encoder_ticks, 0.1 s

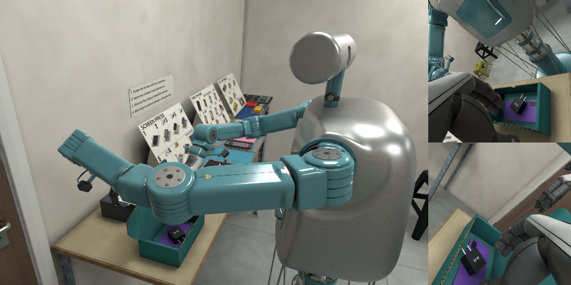R joints 66 25 -69 101 72 -58 -12, 450 28 147, 5 10 -99, 20 97 11, 50, tips 15 14 124, 21 79 125, 4 79 125. L joints 88 29 -72 49 113 -105 -112, 539 222 220, 10 -10 -99, 71 71 0, 46, tips 15 -16 124, 21 -77 125, 4 -78 126. Torso joints 342. Base. Camera 109 790 702, 29 -87 -39, -95 -33 3
2803,2333,1257,3192,2866,1388,1911,50,15,14,124,21,79,125,4,79,125,3051,2381,1228,2607,3334,854,768,46,15,-16,124,21,-77,125,4,-78,126,342,0,0,2048

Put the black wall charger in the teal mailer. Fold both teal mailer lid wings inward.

2847,2363,1275,3141,3057,1289,1658,50,15,14,124,21,79,125,4,79,125,3051,2380,1228,2605,3334,854,768,47,15,-16,124,21,-77,125,4,-78,126,342,0,0,2048
